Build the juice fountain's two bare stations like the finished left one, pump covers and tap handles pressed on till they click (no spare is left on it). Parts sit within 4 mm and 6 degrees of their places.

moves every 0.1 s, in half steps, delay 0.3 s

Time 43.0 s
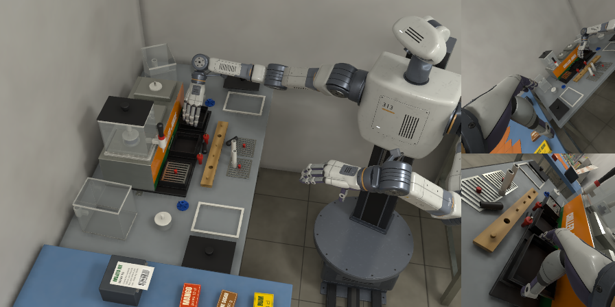C546 R467868651492600500482498402096t515481619i521607624m504602626r487602622l472606601e549818654 L566768472469593518581536454096t515512623i521394624m504394625r487393622l472396602e661782465

R508500507
R510500502502500499500
R506504499505500496500
R499508498508500489500
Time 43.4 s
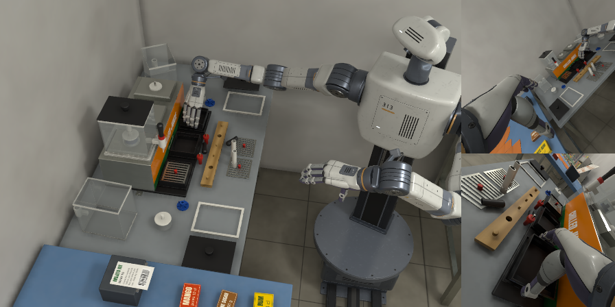C546 R468870652492600500482498402096t515481619i521607624m504602626r487602622l472606601e548818653 L566768472469593518581536454096t515512623i521394624m504394625r487393622l472396602e661782465

R495510498508500485500
R494510496508500485500
R495508498
R495506498503500496500
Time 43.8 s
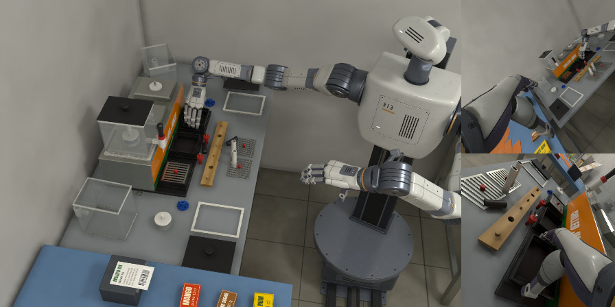C546 R469871652495600502483501402096t515481619i521607624m504602626r487602622l472606601e548818653 L566768472469593518581536454096t515512623i521394624m504394625r487393622l472396602e661782465

hold
R497504499
hold
hold
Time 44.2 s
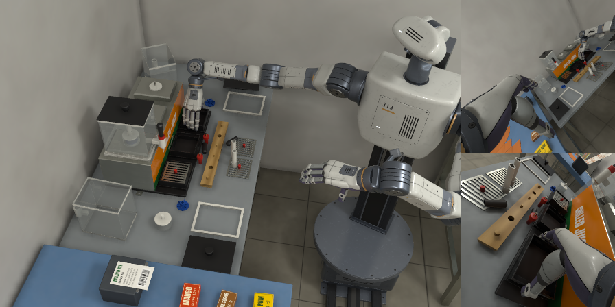C546 R468873651502600506483506402096t515481619i521607624m504602626r487602622l472606601e544815651 L566768472469593518581536454096t515512623i521394624m504394625r487393622l472396602e661782465

hold
Rt499504501i500496501m500496500r500498500
R500496500t500501500i500499500m501500500r500501500
R500480500t497498499i500502499m500502500r500502500l500502499
R500460500500500500500t500496498i500505497m500504499r500504500l500505497
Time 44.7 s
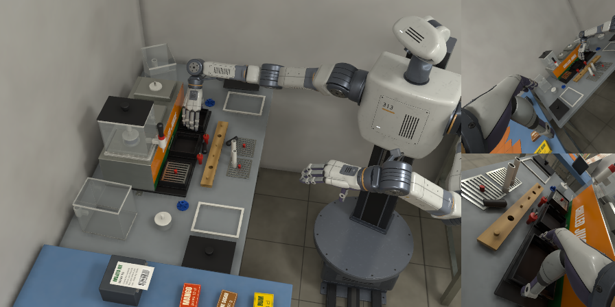C546 R468873651502600505483506402096t515481619i521607624m504602626r487602622l472606601e543815650 L566768472469593518581536454096t515512623i521394624m504394625r487393622l472396602e661782465

R500448500t500495498i500506497m500505498r500504499l500505496
R500448500t499498499i500507496m500510495r500511495l500504497
R500464500t500502501m500509495r500510495
R499482498t502502501i500503498m499507496
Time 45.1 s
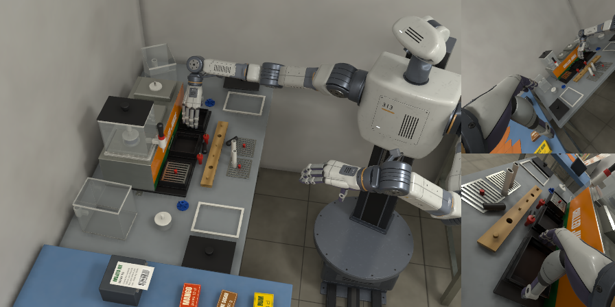C546 R468868651502600506483506402096t514478618i521609622m505605626r487605622l472610599e544815651 L566768472469593518581536454096t515512623i521394624m504394625r487393622l472396602e661782465

R500496500t501501501r500503498
R500498500l500501499
hold
hold
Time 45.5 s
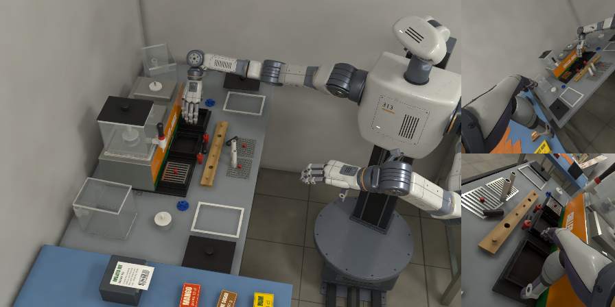C546 R468862651502600506483506402096t516479618i521615619m504615620r487616617l472612597e544813653 L566768472469593518581536454096t515512623i521394624m504394625r487393622l472396602e661782465

hold
Rl499502498
Rt500501500i499499501m500493501r500498500
Rt500504502i497496503m500467499r500477504l500494504
Rt500507504i495492504m501441482r501440490l502462509
Rt500509505i495491504m502439461r502429462l506434490
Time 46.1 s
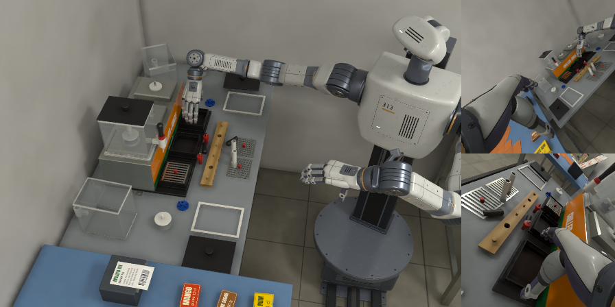C546 R468861651502600506483506402096t515478618i521615619m504616620r487616616l473611597e544813653 L566768472469593518581536454096t515512623i521394624m504394625r487393622l472396602e661782465

Rm502461457r502451451l506437461
Rr501481463l502465456
Rl502493470
Rm500499496r501499496
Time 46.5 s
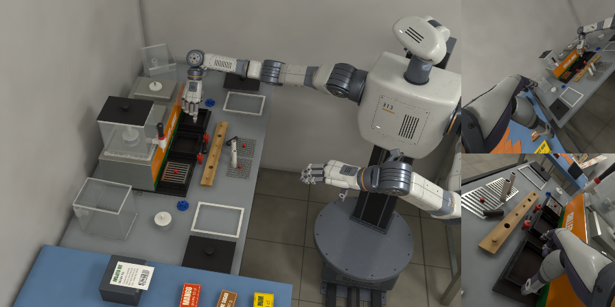C546 R468862651502600506483506402079t515485622i516607623m505551594r489548595l478558601e544813653 L566768472469593518581536454096t515512623i521394624m504394625r487393622l472396602e661782465

Rr501500498l501501496
Rr501500498
Rt500503501i500494502r500500496l500500499
R512502506500506500500t500511501i500482498l500500499
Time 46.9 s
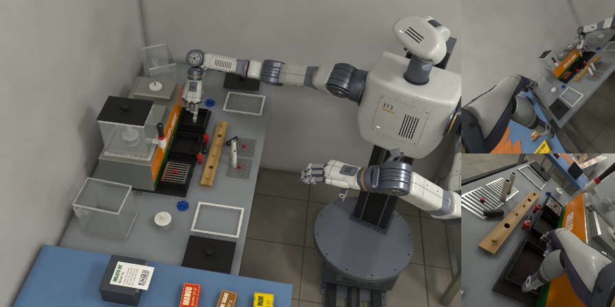C546 R468861651502600506483506402072t515488623i515606624m506544574r490540570l479539561e544813653 L566768472469593518581536454096t515512623i521394624m504394625r487393622l472396602e661782465

R524504513500516500500t500511501
R542508524500528500500t500512500i500488494
R556510529498536501500t500509496i501488484
R565510534499540503500t500511490i501489486
R565510535499540503500t501512483i501490489e597544527
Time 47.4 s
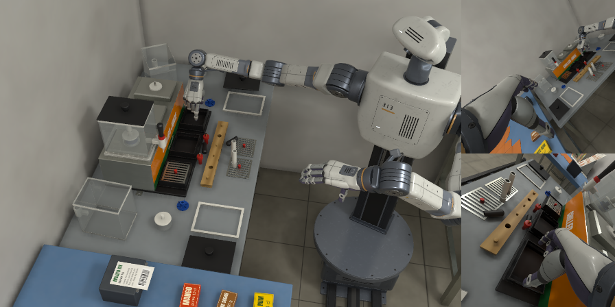C546 R470862652502600506478506403054t515497625i515589623m506544574r490540566l479539560e548815655 L566768472469593518581536454096t515512623i521394624m504394625r487393622l472396602e661782465

R565510535498542501500t501509486i501491497
R565510534498542501500t501511491i501489500
R565512534500542500500t501511496i501495500
R565510534501540502500t501510499i501495500
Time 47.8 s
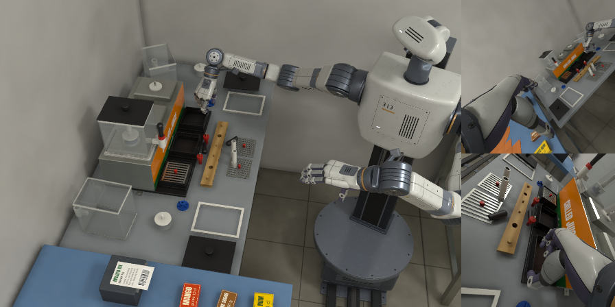C546 R481864658502600505454505411034t516511616i516576608m506544574r490540566l479539560e565825661 L566768472469593518581536454096t515512623i521394624m504394625r487393622l472396602e661782465

R565512535500540500500t500501500i500499500
R565510535498540501500t499498500i500496499m500500499r500501498l500500499
R565510534498540501500t500501500i500499500m500500501r500501500l501500500
R565512535499542503500t500503500m500500501
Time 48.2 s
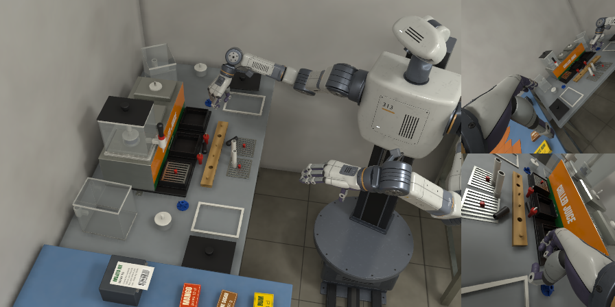C546 R494866665503600503431504428017t517524606i518567608m506543574r490540566l479539560e583832662 L566768472469593518581536454096t515512623i521394624m504394625r487393622l472396602e661782465

R565512534499542503500t501505500r500500501l500500501
R565512534500542500500t500501500i500499500
R565510534500540500500t500503499i500496499m500500498r500500499l500500499
R565510535500540500500t500500499i500499500m501500500r500499500l500500499
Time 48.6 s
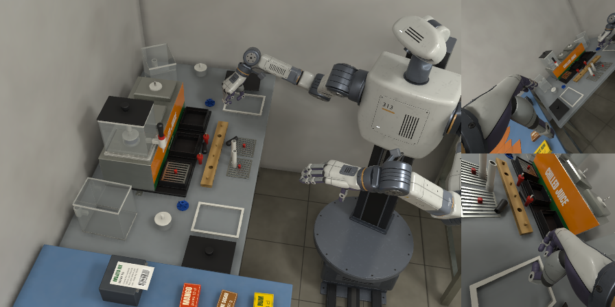C546 R507868672502600502413503450014t517525607i518565608m506543574r490541566l479539559e599837659 L566768472469593518581536454096t515512623i521394624m504394625r487393622l472396602e661782465

R565510535499542503500t500503499i500497499m500500499r500500499
R565510534499542503500t501501500i500502500m500500501r500500501e556518460
R565510534499540503500l500500501e547522455
R562510533500540500500t500500501e529532444
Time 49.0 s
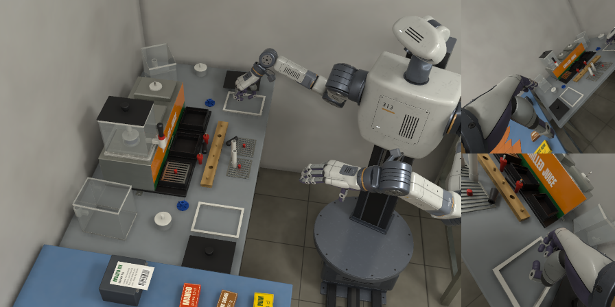C546 R520870679502600501403502477010t517528606i518563607m506543573r490540565l479539559e613841654 L566768472469593518581536454096t515512623i521394624m504394625r487393622l472396602e661782465

R557510531500536500500e512536441
R544508523500528500500e499534445
R529506515500518500500e491526462
Re486518476
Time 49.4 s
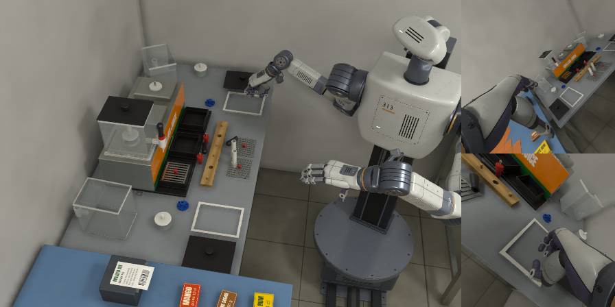C546 R533872685500600500400500505010t518529606i518565607m506543574r490540566l478539560e623845645 L566768472469593518581536454096t515512623i521394624m504394625r487393622l472396602e661782465

R505502502e484512485
Re484510490
Re484510490
Re484510490
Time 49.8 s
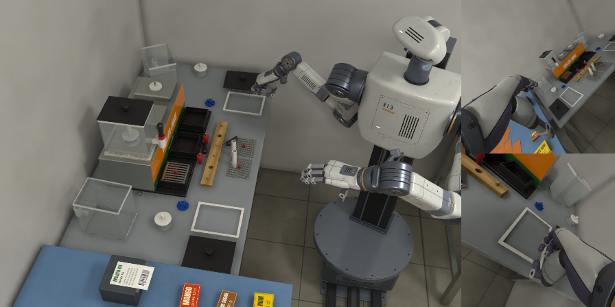C546 R540873689500600500402500519010t517529607i518565607m506543574r490540566l478539560e622851636 L566768472469593518581536454096t515512623i521394624m504394625r487393622l472396602e661782465

hold
hold
R500500500500502500500
hold
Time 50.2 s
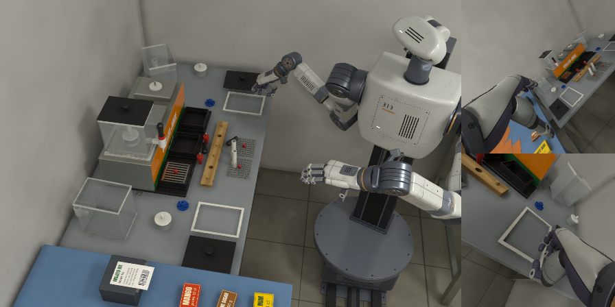C546 R540873689500600500402500519010t517529607i518565607m506543574r490540566l478539560e619853634 L566768472469593518581536454096t515512623i521394624m504394625r487393622l472396602e661782465

hold
R500520500e485510483
R500542500e473520466
R498554501e464526457
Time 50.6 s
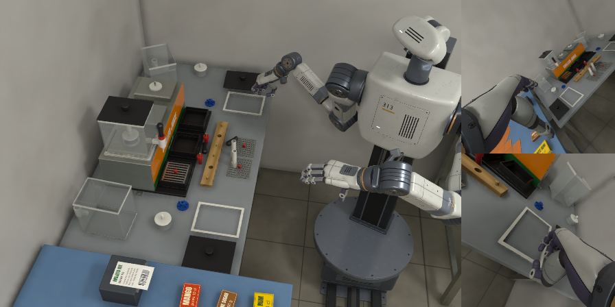C546 R540873689500600500402500520010t517529607i518565607m506543574r490540566l478539560e618853634 L566768472469593518581536454096t515512623i521394624m504394625r487393622l472396602e661782465

R498552501e466522461
R500536500e478514473
R500518500
hold
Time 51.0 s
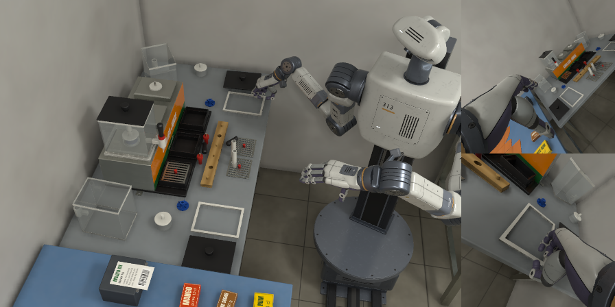C546 R540879689500600500402500520010t517529607i518565607m506543574r490540566l478539560e614856629 L566768472469593518581536454096t515512623i521394624m504394625r487393622l472396602e661782465

hold
hold
hold
hold
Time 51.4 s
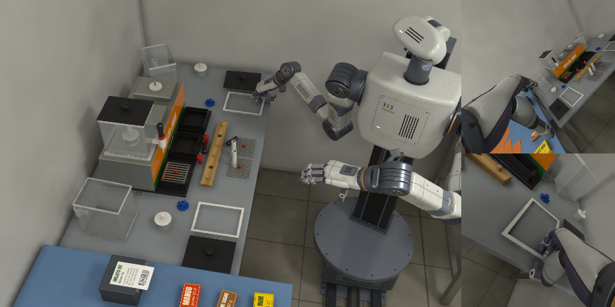C546 R540884689500600500402500520010t517529607i518565607m506543574r490540566l478539560e611858625 L566768472469593518581536454096t515512623i521394624m504394625r487393622l472396602e661782465

Rt500505500i500496501
hold
Ri500495501
R500502500i500495500
Rt500501500i501495500
Rt500497500i501495500
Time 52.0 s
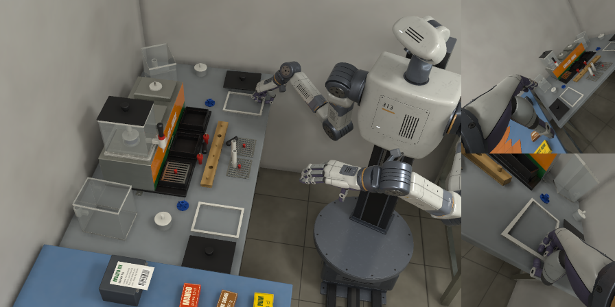C546 R540884689500600500402500520005t517533607i518562608m506543574r490540566l478539560e611858625 L566768472469593518581536454096t515512623i521394624m504394625r487393622l472396602e661782465

Rt500496500i500495500
Ri500495500
Ri500495500
Rt500503499i500499499r500500499l501500499
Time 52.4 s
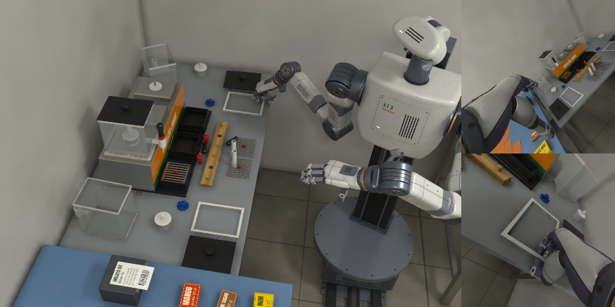C546 R540884689500600500402500520002t517533607i519557608m506543574r490540566l478539560e611858625 L566768472469593518581536454096t515512623i521394624m504394625r487393622l472396602e661782465

Rt501506498i501497498m500500498r500500497l501500498
Rt501508497i501496497m500500497l501500497
Rm500500497r500500497
Rt500506497i501494497m500500497r500500497l501500497
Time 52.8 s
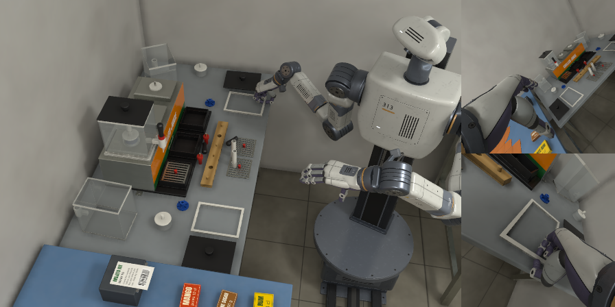C546 R540884689500600500402500520002t517532606i519553608m506543574r490540566l479539560e611858625 L566768472469593518581536454096t515512623i521394624m504394625r487393622l472396602e661782465

Rm500500497r500500497
Rm500500497r500500497l501500498
Rm500500497r500500497l500500498
hold
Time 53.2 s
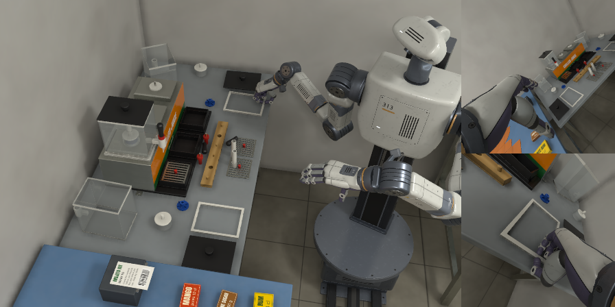C546 R540884689500600500402500520000t518534606i519554608m506543570r490540562l479539556e611858625 L566768472469593518581536454096t515512623i521394624m504394625r487393622l472396602e661782465

R500500500501504506500m500500497r500501497l500500498e494506483
R500496500503508512500e486512467
R500494500504510518500m500500497l500501498e479516455
R498494501505512520500
R498494501504510518500m500501498r499501499e485510463
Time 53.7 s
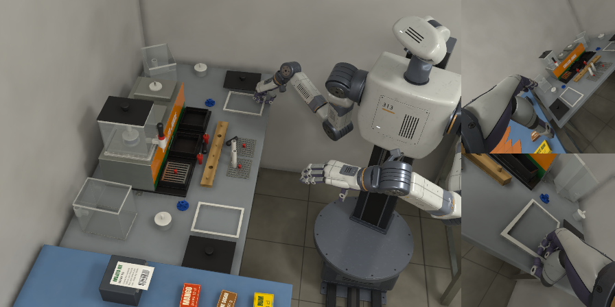C546 R540884689499600500402499521000t518534606i519554608m506543567r491540559l479539553e611858624 L566768472469593518581536454096t515512623i521394624m504394625r487393622l472396602e661782465

R500490500502508514500e481508469
R500478500t501504498m500502499r499501499l500501499e473506480
R500468500e478502495
R498470501500502500500
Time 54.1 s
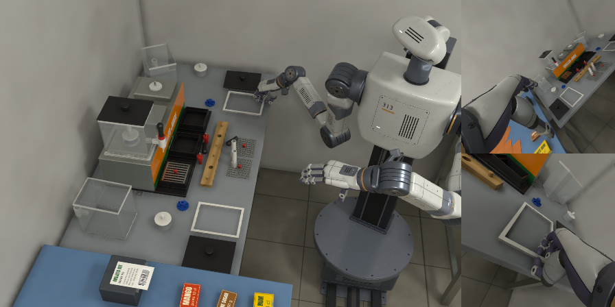C546 R539883689486599503405486528000t517535606i519554608m506543564r490541557l479540552e608861616 L566768472469593518581536454096t515512623i521394624m504394625r487393622l472396602e661782465

R500482500r500501499l500501500
R501494502500500500500
hold
R500500500
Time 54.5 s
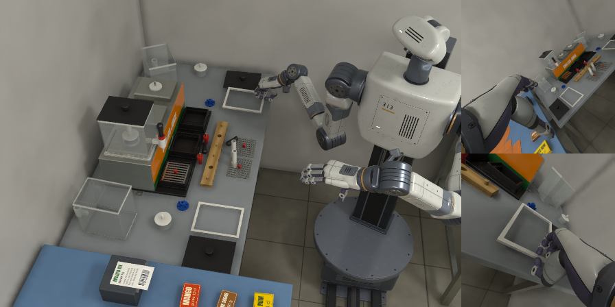C546 R539878689483598504406483529000t517535606i519554608m506545563r490542556l478541551e603861614 L566768472469593518581536454096t515512623i521394624m504394625r487393622l472396602e661782465

hold
hold
R485484492
R467466482499500498500
R447446472501500497500
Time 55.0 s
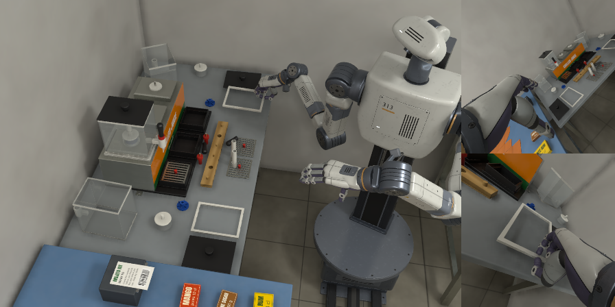C546 R539877689483598504406483529000t517535606i519554608m506545563r490543556l478542551e603861615 L566768472469593518581536454096t515512623i521394624m504394625r487393622l472396602e661782465

R435434465500500496500
R426426460500500496500e441494521
R424422461499498494500e432490525
R423422459499498494500
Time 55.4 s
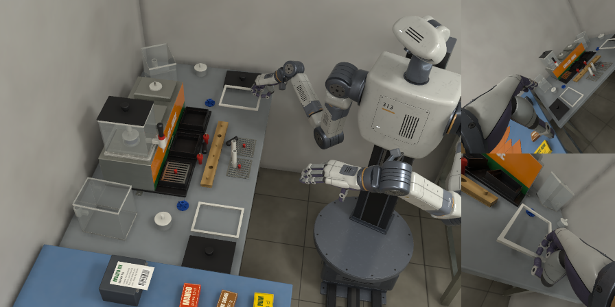C546 R533871686484599504406484529000t517535606i519554608m506545563r490543556l478542551e600861616 L566768472469593518581536454096t515512623i521394624m504394625r487393622l472396602e661782465

R423422459501498493500
R425424458
R426422460500500496500
R425422458500500496500
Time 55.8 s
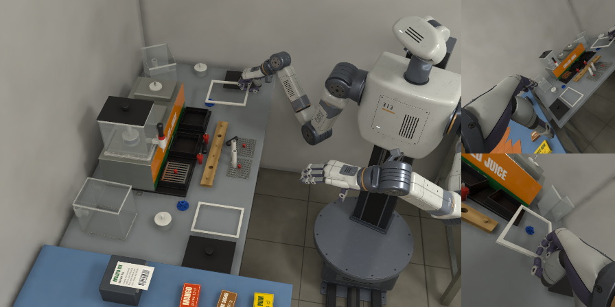C546 R518856678488599504405487529000t517535606i519554608m506545563r490543556l478542551e588859621 L566768472469593518581536454096t515512623i521394624m504394625r487393622l472396602e661782465

R423422459499500494500
R426424460500498496500t502504498i501492495
R426424460500498496500
R427428462500500496500
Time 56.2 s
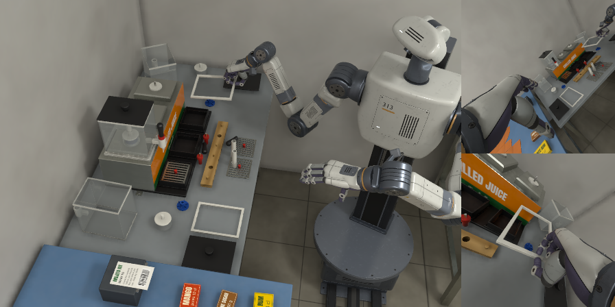C546 R504841670492600505405491529000t517535606i519554608m506545563r490543556l478542551e573853627 L566768472469593518581536454096t515512623i521394624m504394625r487393622l472396602e661782465

R426432464500500496500
R425446473
R425462482499498498500
R420480494499500498500
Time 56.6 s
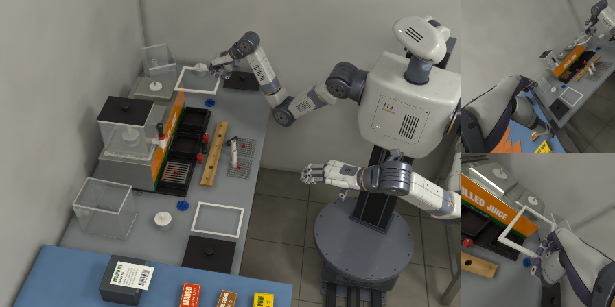C546 R489826662496600505404495528001t518534606i519554608m506545563r490543556l478542551e558843633 L566768472469593518581536454096t515512623i521394624m504394625r487393622l472396602e661782465

R413496503
R403510510
R397518516
R400520518
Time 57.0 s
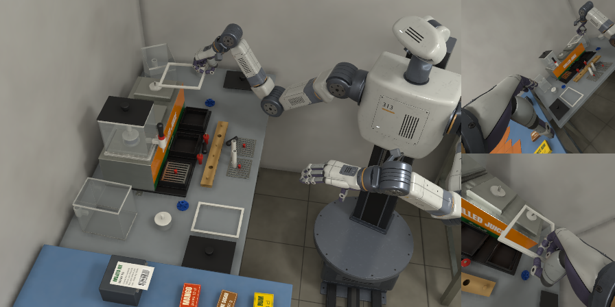C546 R474818659499600505404497527001t518534606i519554608m506545563r490543556l478542551e546833635 L566768472469593518581536454096t515512623i521394624m504394625r487393622l472396602e661782465

R413520517
R436518510
R457522507
R478532504
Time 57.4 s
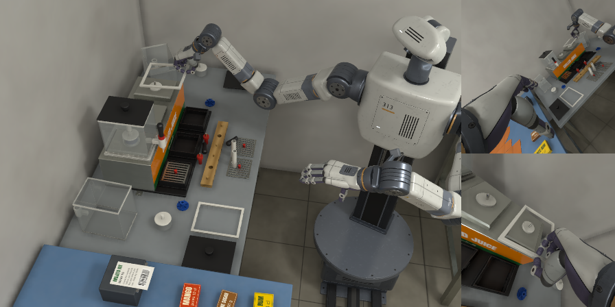C546 R454820661499600504404498528001t518534606i519554608m506545563r490543556l478542551e538824636 L566768472469593518581536454096t515512623i521394624m504394625r487393622l472396602e661782465

R490540502
R498532501
R500516500
hold
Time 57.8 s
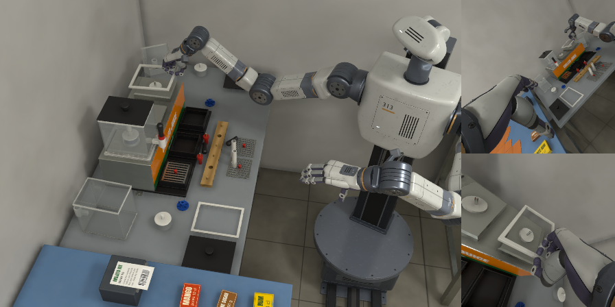C546 R444825663499600505404498528001t518534606i519554608m506545563r490543556l478542551e535820636 L566768472469593518581536454096t515512623i521394624m504394625r487393622l472396602e661782465

hold
hold
hold
hold
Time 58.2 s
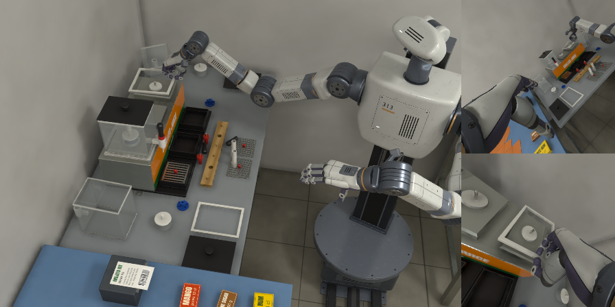C546 R444829663498600505404497528001t518534606i519554608m506545563r490543556l478542551e536822635 L566768472469593518581536454096t515512623i521394624m504394625r487393622l472396602e661782465

R500502500497496499500t500504499
R500502500495494498500
R500502500493492499500
R500500500491492500500
R500500500493494499500
hold
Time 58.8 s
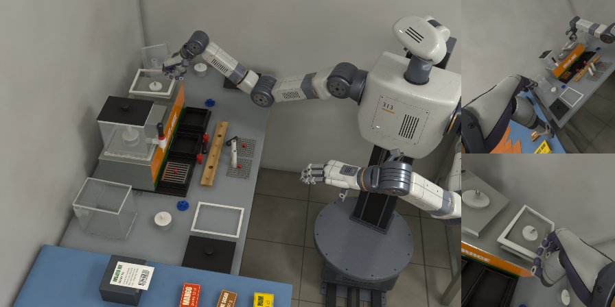C546 R444830663499600503403498526001t517534607i519554608m506545563r490543556l478542551e536821635 L566768472469593518581536454096t515512623i521394624m504394625r487393622l472396602e661782465

hold
R499500498500498500500
hold
R500500500
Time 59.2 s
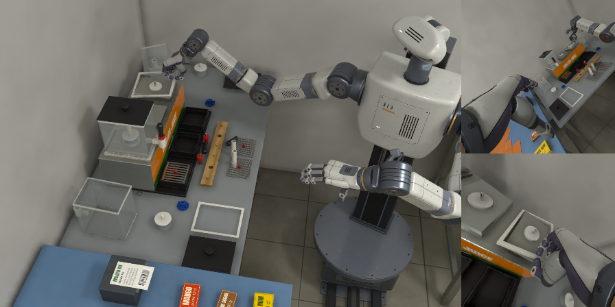C546 R444830663500600499402500522001t517533607i519553608m506545563r490543556l478542551e535820635 L566768472469593518581536454096t515512623i521394624m504394625r487393622l472396602e661782465

hold
hold
R500498500495502504500
R500498500492502506500
R500498500490502507500
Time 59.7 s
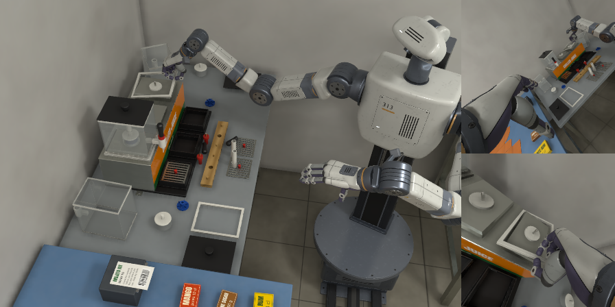C546 R444830663500600499402500521001t517533607i519553608m506545563r490543556l478542551e535820635 L566768472469593518581536454096t515512623i521394624m504394625r487393622l472396602e661782465

R500498500490502507500
R500500500490502507500
R500500500490502507500t501506497
hold
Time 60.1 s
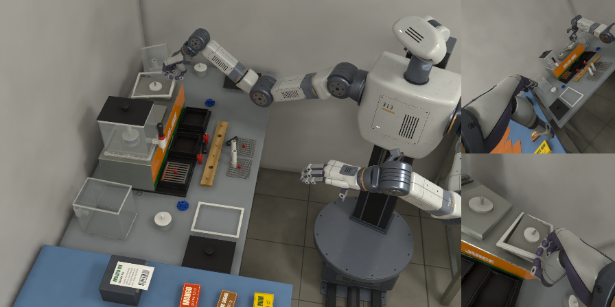C546 R444830662496600494403498523001t517533608i519553608m506545563r490543556l478542551e536821635 L566768472469593518581536454096t515512623i521394624m504394625r487393622l472396602e661782465

R500500500497500504500
hold
hold
R500498500
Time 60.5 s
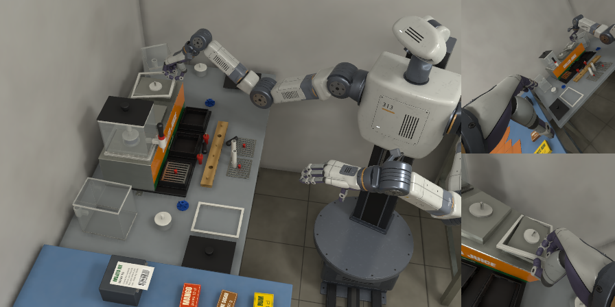C546 R444829662492599488403495524001t517533608i519553608m506545563r490543556l478542551e536822634 L566768472469593518581536454096t515512623i521394624m504394625r487393622l472396602e661782465

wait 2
R500498500495500503500
R500498500492502506500
R501500502488502508500
R501500502489502510500
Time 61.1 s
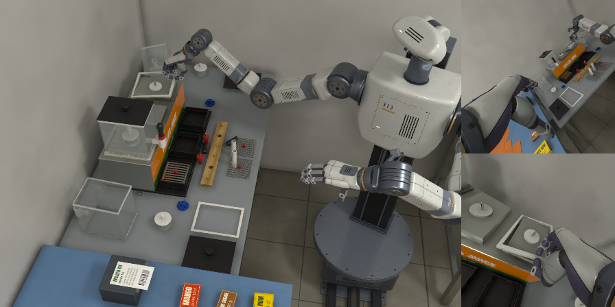C546 R444829662492599488403495524001t517533608i519553608m506545563r490543556l478542551e536822634 L566768472469593518581536454096t515512623i521394624m504394625r487393622l472396602e661782465

R500498500491500509500
R500500500490500507500
hold
R500500500495502503500
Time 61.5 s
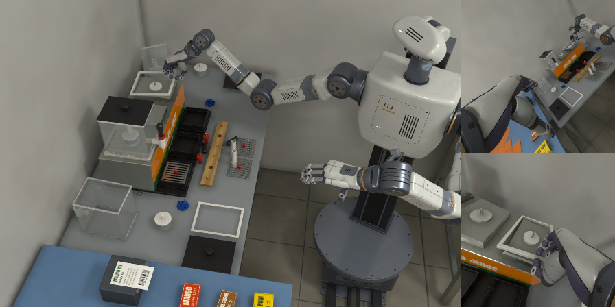C546 R444829662486597481404491525001t517533608i519553608m506545563r490543556l478542551e536824633 L566768472469593518581536454096t515512623i521394624m504394625r487393622l472396602e661782465

hold
hold
hold
hold
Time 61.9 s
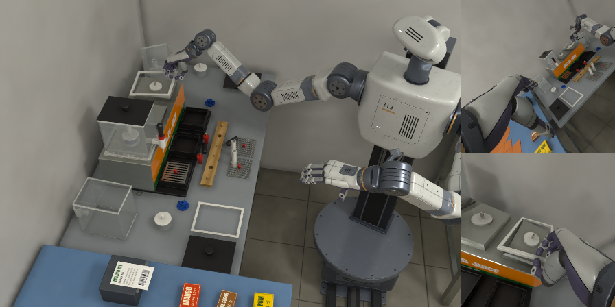C546 R443829662483596477404490526001t517533608i519553608m506545563r490543556l478542551e536824632 L566768472469593518581536454096t515512623i521394624m504394625r487393622l472396602e661782465

hold
R501504502496498502500
R501506502493498503500
R501508502489498505500
R501508502489498505500
R501514502t501506496i501494496
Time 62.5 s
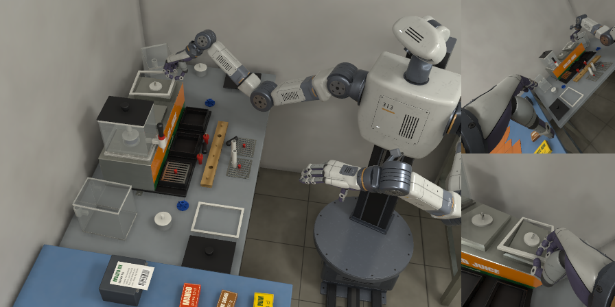C546 R443829662483595475404489526001t517533608i519553608m506545563r490543556l478542551e536824632 L566768472469593518581536454096t515512623i521394624m504394625r487393622l472396602e661782465

R501518502
R500518500
R500514500
R502508504
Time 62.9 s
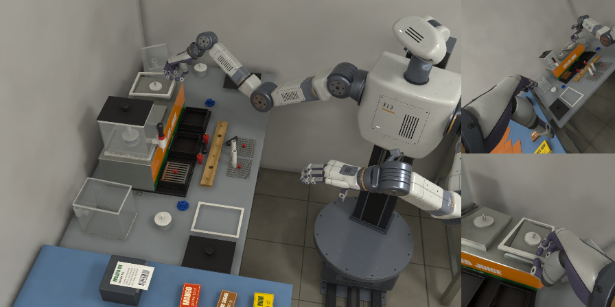C546 R443832662480593469404488525001t517533608i519554608m506545563r490543556l478542551e537825631 L566768472469593518581536454096t515512623i521394624m504394625r487393622l472396602e661782465

R503504507
R503506507496500502500
R504510505492500502500
R507512501490502502500
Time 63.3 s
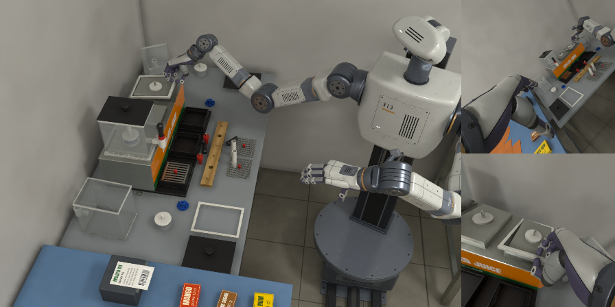C546 R444834663481593469404488526001t517533607i519554608m506545563r490543556l478542551e537826631 L566768472469593518581536454096t515512623i521394624m504394625r487393622l472396602e661782465

R506512499490502502500
R505510497
R504506498
R504504498
